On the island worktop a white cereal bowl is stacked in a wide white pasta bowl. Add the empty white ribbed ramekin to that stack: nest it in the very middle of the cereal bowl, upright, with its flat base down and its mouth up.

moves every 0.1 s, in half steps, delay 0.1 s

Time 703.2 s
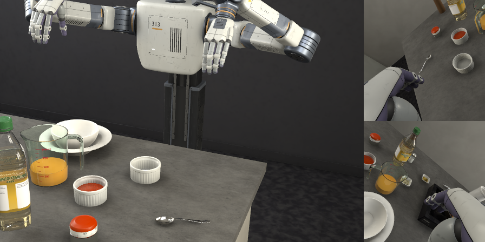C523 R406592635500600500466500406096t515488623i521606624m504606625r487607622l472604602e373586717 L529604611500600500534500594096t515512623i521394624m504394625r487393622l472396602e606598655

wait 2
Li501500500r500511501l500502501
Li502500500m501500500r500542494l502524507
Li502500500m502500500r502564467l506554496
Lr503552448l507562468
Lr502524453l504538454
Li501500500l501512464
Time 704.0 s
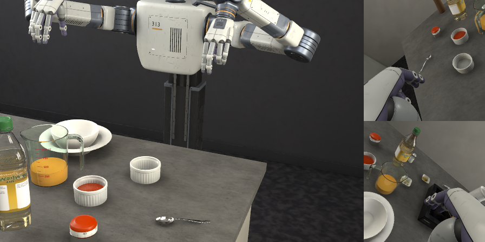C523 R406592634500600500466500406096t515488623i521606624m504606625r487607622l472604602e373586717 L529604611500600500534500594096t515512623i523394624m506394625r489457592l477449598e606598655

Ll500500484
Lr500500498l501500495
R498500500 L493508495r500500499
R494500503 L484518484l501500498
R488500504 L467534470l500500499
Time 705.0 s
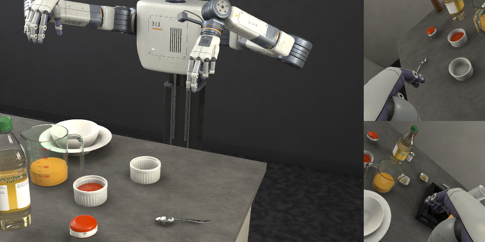C523 R401592636500600500466500406096t515488623i521606624m504606625r487607622l472604602e372587720 L517617601500600500534500594096t515512623i524395624m506394625r490460567l478461560e597602649

R464500513 L433570441
R462500514 L433572441e439522473
R462502514 L433572441
R462500514 L433572441498502500500
R464500513 L435574443
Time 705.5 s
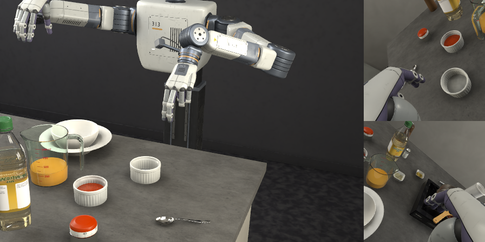C523 R392592639500600500466500406096t515488623i521606624m504606625r487607622l472604602e368588725 L500635586501600501535499594096t515512623i524395624m506394625r490460567l478461560e582609641

R467500511 L439576444
R471500510 L444576450
R475498510 L451576455
R481500507 L461564465
R488500504 L474548477498500502500
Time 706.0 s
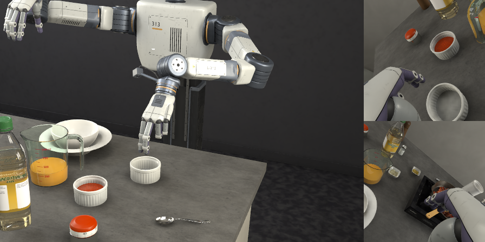C523 R384592642500600500466500406096t515488623i521606624m504606625r487607622l472604602e366589730 L485654573501600501536499593096t515512623i524395624m506394625r490460567l478461560e565617637

R494500503 L486528488
L495512495
Le500492498
L500500500
hold
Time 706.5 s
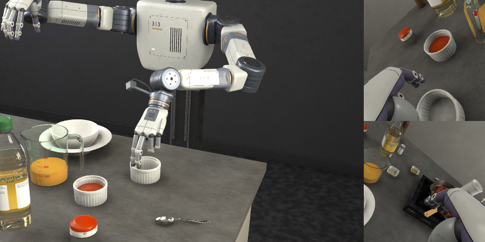C523 R383592643500600500466500406096t515488623i521606624m504606625r487607622l472604602e366590731 L481661570500600500536500593096t515512623i524395624m506394625r490460567l478461560e560619637

hold
L500500500
R500500500 L502504502
L502508502
L503512504
L502512502
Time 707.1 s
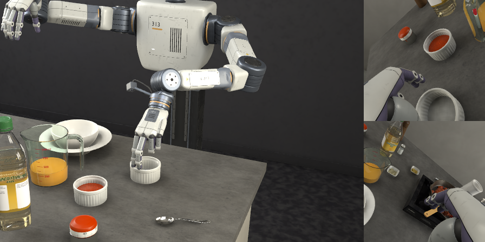C523 R383592643500600500466500406096t515488623i521606624m504606625r487607622l472604602e366590731 L482662570500600500536500593096t515512623i524395624m506394625r490460567l478461560e561619637

L502512502
L500512502
L500512502
L500512502
L500512500
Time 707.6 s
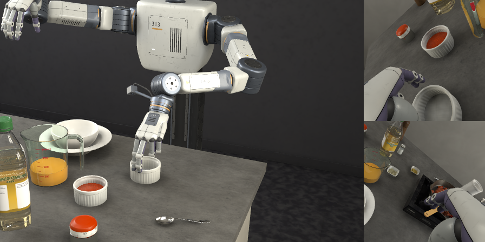C523 R383592643500600500466500406096t515488623i521606624m504606625r487607622l472604602e366590731 L482665571500600500536500593096t515512623i524395624m506394625r490460567l478461560e562620638

L500512500
L500512500
L500512500
L500512500
L500510500
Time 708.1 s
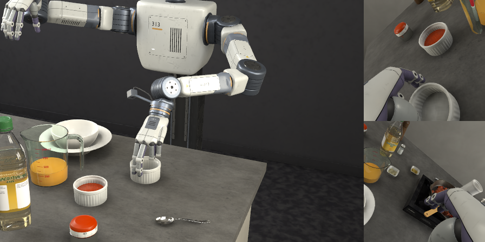C523 R383592643500600500466500406096t515488623i521606624m504606625r487607622l472604602e366590731 L482668571500600500536500593096t515512623i524395624m506394625r490460567l478461560e561622638

hold
L500502500
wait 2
Lt500495501i500508501m500505500
hold
Li500507501m500505500
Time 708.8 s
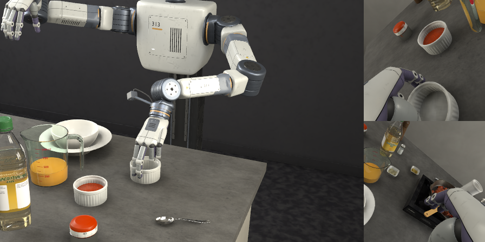C523 R383592643500600500466500406096t515488623i521606624m504606625r487607622l472604602e366590731 L482669571500600500536500593096t515511623i524397625m506395625r490460567l478461560e561623638

Lt500493500i500505500m500505500
Li500505500m500505500
Lt500494500m500505500
Lt500500501i500499500m500505500
Lm500505500
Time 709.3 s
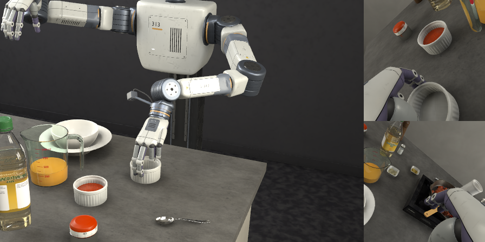C523 R383592643500600500466500406096t515488623i521606624m504606625r487607622l472604602e366590731 L482669571500600500536500593085t515504624i524404625m506403625r490460567l478461560e561623638

Lt500492501i499504501m500501500r500500499
Lt500482501i499508501m500504500r500500497l501499498
Lt501474500i499512501m500508500l501500497
Lt501476500i499513501m500511500r500500497l501499497
L500496502i499514501r500500497l501500497
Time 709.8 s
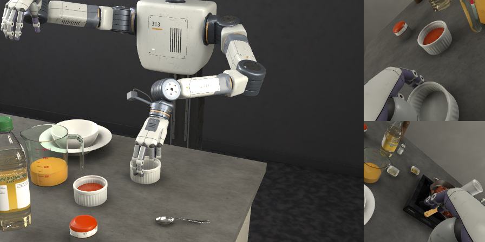C523 R383592643500600500466500406096t515488623i521606624m504606625r487607622l472604602e366590731 L482669571500600500536500593082t515501625i524404625m506404625r490460564l479461558e561623638

L495484505r500500497
L489466510r500500497l500500498
L480444517r500500497l500500498
L472424526
L463408534r500499497l500499498
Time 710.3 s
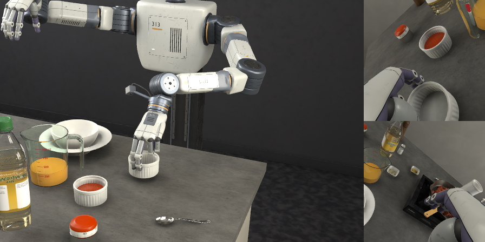C523 R383592643500600500466500406096t515488623i521606624m504606625r487607622l472604602e366590731 L480664572500600500536500593081t515501624i524404625m506404625r490460560l479461555e561620638

L452404543500502500500
L439422555500504500500e462462491
L425444568500506500500t500478500r500499499l500499498e452466493
L418472575
L412490578502504498500
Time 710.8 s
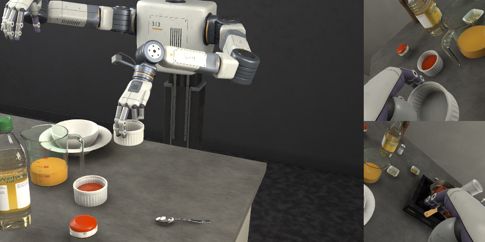C523 R383592643500600500466500406096t515488623i521606624m504606625r487607622l472604602e366590731 L467644584500600500538501593081t515501624i524405625m506404625r490459557l478459552e553612636

L408500576500506500500r500499499l500499499
L403500571500506500500
L398500565500506500500e415492513
L397500558r499498499e408486518
L401510553500504500500
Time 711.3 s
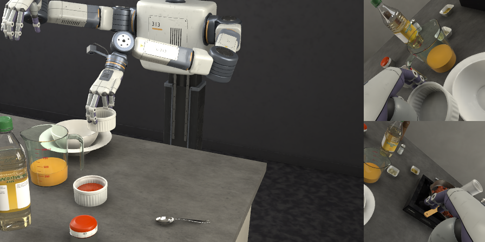C523 R383592643500600500466500406096t515488623i521606624m504606625r487607622l472604602e366590731 L444643602500600500542500591081t515501624i524405625m506405625r490458556l478458551e535611637

L412516545
L432520534
L457516521
L481510509
hold
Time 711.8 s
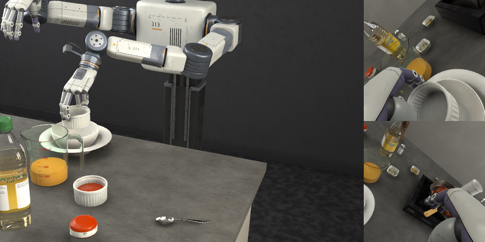C523 R382592643500600500466500406096t515488623i521606624m504606625r487607622l472604602e366590731 L424647612500600500544500590081t515501624i524405625m506405625r490457555l478458550e517611643

hold
L500498500
hold
L500508502
L501526504
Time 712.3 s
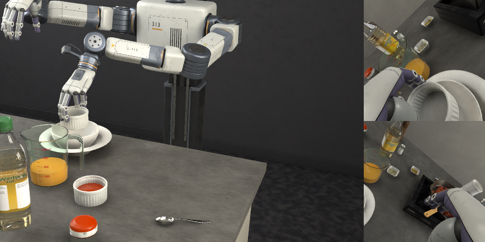C523 R383592643500600500466500406096t515488623i521606624m504606625r487607622l472604602e366590731 L423647613500600500544500590081t515501624i524405625m506405625r490457555l478458550e517611643

L503546504
L502560502
L500558502e507526503
L500548502e502516502
L500532500
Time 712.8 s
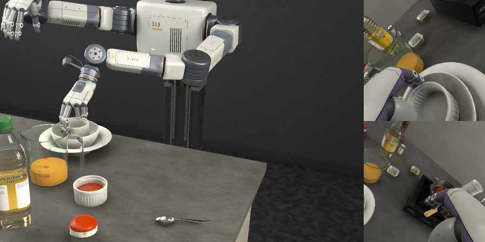C523 R383592643500600500466500406096t515488623i521606624m504606625r487607622l472604602e366590731 L423658613500600500544500590081t515501624i524405625m506405625r490457555l478458550e517617644

L502526500
L500514500
hold
Lt502478501
hold
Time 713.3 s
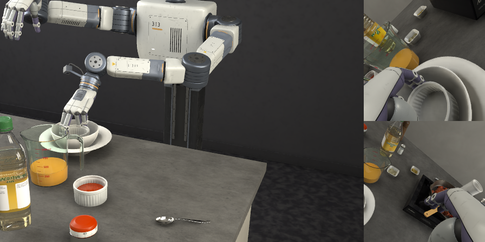C523 R383592643500600500466500406096t515488623i521606624m504606625r487607622l472604602e366590731 L423664613500600500544500590081t515501624i524405625m506405625r490457555l478458550e518619644

hold
L500500500
hold
hold
hold
L500500500
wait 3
Lt501480501i499512501m500509500
Lt500491501i500505501m500504500
Lt500501500i500499500m500499500
Lt500502500i500497500m500497500
Lt500503500i500496500m500496500
hold
Li500499500m500499500
Lt500501500r500502504l501502503
Lt500502500i500499500m500498500l500501503
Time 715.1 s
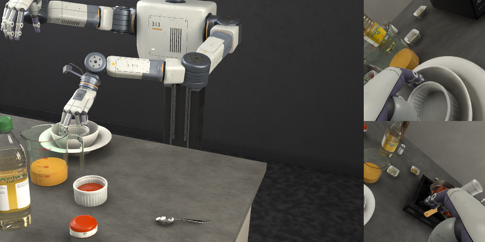C523 R383592643500600500466500406096t515488623i521606624m504606625r487607622l472604602e366590731 L423664614500600500544500590090t515505624i524400625m506400625r490457555l478458550e518619644

L500492500t500504500i500497500m501496500r500502507l500501504
L500482500r500500504l500501503
L500468500r500500502l501502504
L500456500t500502500i500498500m500498500r500500502l501502503
L501436506t500503499i500497499m500497500l501501503
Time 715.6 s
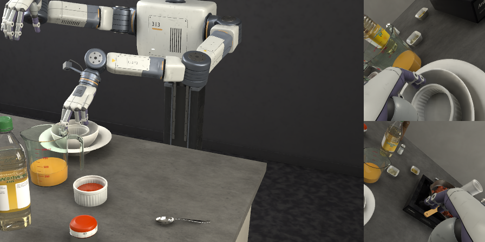C523 R383592643500600500466500406096t515488623i521606624m504606625r487607622l472604602e366590731 L423659613500600500543500590096t515509624i524397625m506397626r490459562l478461556e518618644

L504416512r500500502
L512408529r500500502e509452491
L525410549l500500501
L532422564
L532436568r500501501
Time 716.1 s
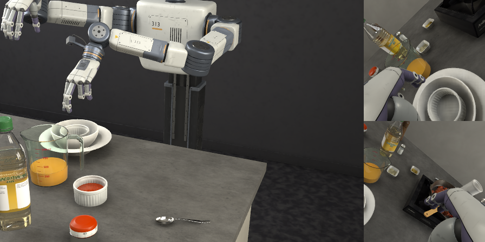C523 R382592643500600500466500406096t515488623i521606624m504606625r487607622l472604602e366590731 L427639621500600500544500590096t515512623i524395624m506394626r490459565l478461559e519608642

L527452559
L521466543
L512482525
L505492509
hold
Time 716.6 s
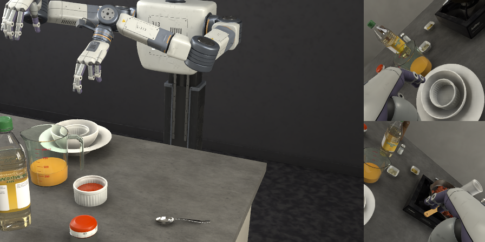C523 R383592643500600500466500406096t515488623i521606624m504606625r487607622l472604602e366590731 L432629632500600500543501590096t515512623i524395624m506394626r490460566l478461559e522604640

hold
hold
hold
hold
hold
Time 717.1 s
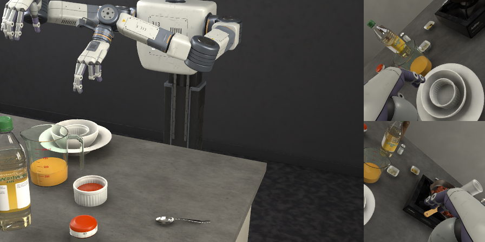C523 R383592643500600500466500406096t515488623i521606624m504606625r487607622l472604602e366590731 L432629632500600500543500590096t515512623i524395624m506394626r490460566l478461559e522604640

hold
hold
hold
hold
hold
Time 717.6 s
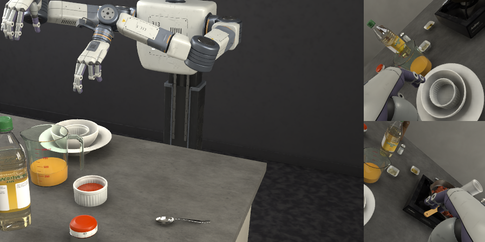C523 R383592643500600500466500406096t515488623i521606624m504606625r487607622l472604602e366590731 L432629632500600500543500590096t515512623i524395624m506394626r490460566l478461559e522604640

done
